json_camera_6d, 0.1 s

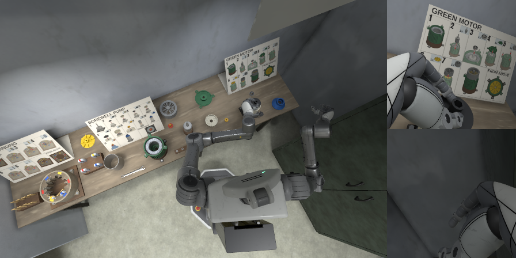R 740 -138 1224, -16 -54 83, 98 -22 5, 21, tips 14 25 134, 16 77 136, 7 47 80, -11 43 71. L 409 -176 1350, 68 -28 67, 57 79 -24, 8, tips 16 -33 134, 17 -67 136, 7 -48 70, -11 -45 62. Base. Camera 1436, -1 -28 -96
{"right": {"position": [0.740, -0.138, 1.224], "rotation": [-0.151, -0.813, -0.562, 0.975, -0.216, 0.051], "gripper": 0.021, "thumb": [0.014, 0.025, 0.134], "index": [0.016, 0.077, 0.136], "middle": [0.007, 0.047, 0.080], "ring": [-0.011, 0.043, 0.071]}, "left": {"position": [0.409, -0.176, 1.350], "rotation": [0.462, -0.546, -0.699, 0.565, 0.789, -0.242], "gripper": 0.008, "thumb": [0.016, -0.033, 0.134], "index": [0.017, -0.067, 0.136], "middle": [0.007, -0.048, 0.070], "ring": [-0.011, -0.045, 0.062]}, "base": [0.000, 0.000, 0.000]}

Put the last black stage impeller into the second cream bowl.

{"right": {"position": [0.741, -0.138, 1.224], "rotation": [-0.151, -0.813, -0.562, 0.975, -0.216, 0.051], "gripper": 0.021, "thumb": [0.014, 0.025, 0.134], "index": [0.016, 0.078, 0.135], "middle": [0.007, 0.047, 0.081], "ring": [-0.011, 0.043, 0.071]}, "left": {"position": [0.409, -0.173, 1.358], "rotation": [0.462, -0.545, -0.699, 0.564, 0.789, -0.242], "gripper": 0.000, "thumb": [0.016, -0.039, 0.133], "index": [0.017, -0.060, 0.134], "middle": [0.007, -0.048, 0.069], "ring": [-0.011, -0.045, 0.062]}, "base": [0.000, 0.000, 0.000]}
